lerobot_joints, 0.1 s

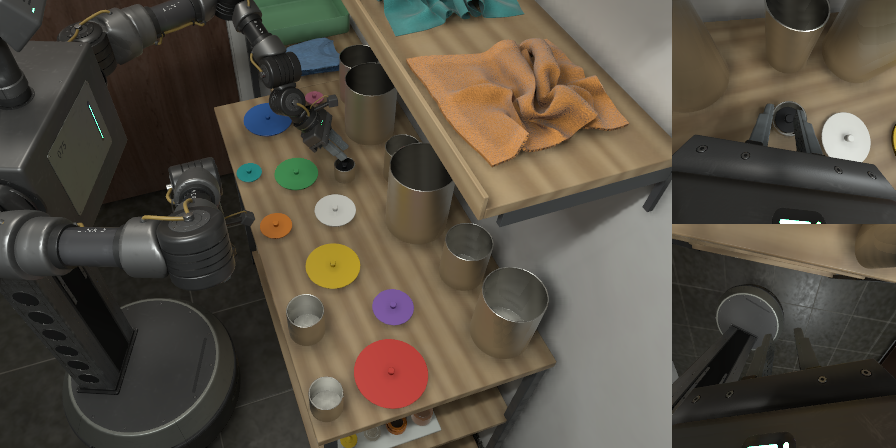R joints 101 10 -110 127 -69 -2 -21, 378 -93 121, 0 0 -100, 71 -70 0, 29. L joints 90 50 -117 106 -33 -38 -52, 622 330 84, 66 -3 -75, -6 -100 -1, 29. Torso joints 763. Camera 691 -816 1207, -5 62 -78, 100 6 -1
{"right_j1.pos": 101.3, "right_j2.pos": 10.5, "right_j3.pos": -110.3, "right_j4.pos": 127.0, "right_j5.pos": -69.0, "right_j6.pos": -1.7, "right_j7.pos": -21.0, "right_grip.pos": 26, "left_j1.pos": 89.8, "left_j2.pos": 50.1, "left_j3.pos": -117.1, "left_j4.pos": 106.1, "left_j5.pos": -33.0, "left_j6.pos": -37.5, "left_j7.pos": -51.6, "left_grip.pos": 26, "t1.pos": 762.9}

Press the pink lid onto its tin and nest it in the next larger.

{"right_j1.pos": 101.4, "right_j2.pos": 10.4, "right_j3.pos": -110.2, "right_j4.pos": 127.0, "right_j5.pos": -69.0, "right_j6.pos": -1.7, "right_j7.pos": -20.9, "right_grip.pos": 26, "left_j1.pos": 91.4, "left_j2.pos": 55.0, "left_j3.pos": -116.2, "left_j4.pos": 108.4, "left_j5.pos": -38.7, "left_j6.pos": -39.4, "left_j7.pos": -44.2, "left_grip.pos": 26, "t1.pos": 762.9}
